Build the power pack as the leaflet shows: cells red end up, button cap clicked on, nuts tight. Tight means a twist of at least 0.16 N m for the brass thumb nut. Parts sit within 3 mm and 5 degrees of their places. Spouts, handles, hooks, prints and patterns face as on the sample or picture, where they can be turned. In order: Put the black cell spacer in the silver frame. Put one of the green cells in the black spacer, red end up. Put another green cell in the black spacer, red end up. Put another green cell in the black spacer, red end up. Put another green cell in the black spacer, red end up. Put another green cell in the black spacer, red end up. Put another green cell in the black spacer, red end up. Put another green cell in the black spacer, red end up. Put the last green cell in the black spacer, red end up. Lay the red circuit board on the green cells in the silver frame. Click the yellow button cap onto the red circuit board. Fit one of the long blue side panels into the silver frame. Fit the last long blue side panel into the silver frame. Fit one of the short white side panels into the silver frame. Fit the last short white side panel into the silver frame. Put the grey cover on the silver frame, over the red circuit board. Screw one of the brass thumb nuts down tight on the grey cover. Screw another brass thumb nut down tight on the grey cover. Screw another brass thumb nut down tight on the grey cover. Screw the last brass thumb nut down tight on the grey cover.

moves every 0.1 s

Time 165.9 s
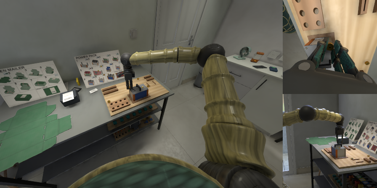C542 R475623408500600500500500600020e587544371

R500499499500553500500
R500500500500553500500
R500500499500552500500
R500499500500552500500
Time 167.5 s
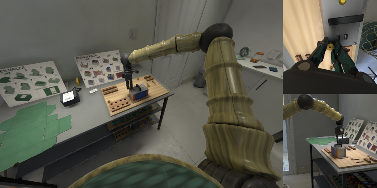C542 R475624408500600499503499400020e579524366

R500499500500511500500
hold
hold
R500499500500500500512
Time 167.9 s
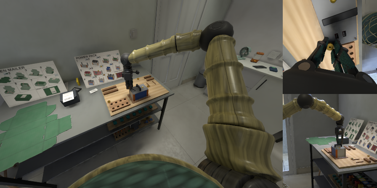C542 R475624408500600499493499400020e579523365

hold
hold
hold
R499500499500488500500
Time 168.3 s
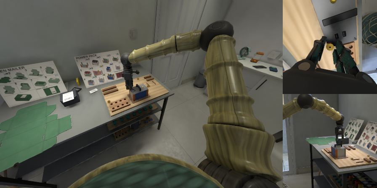C542 R475623408500600499493499400032e579523365

R499500499500467500500e506513504
R500500500500453500500
R500501500500448500500
R500500500500447500500
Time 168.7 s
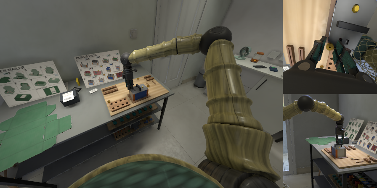C543 R475623408500600499551499414032e581528367

R499500499500448500500
R500500500500448500500e507517505
R500500500500448500500
R500500500500448500500
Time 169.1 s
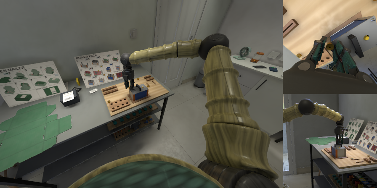C542 R475624408500600499597500474032e584535369

R499500499500447500500
R500500499499447500500
R500500500499448500500
R500500500500448500500e504513503
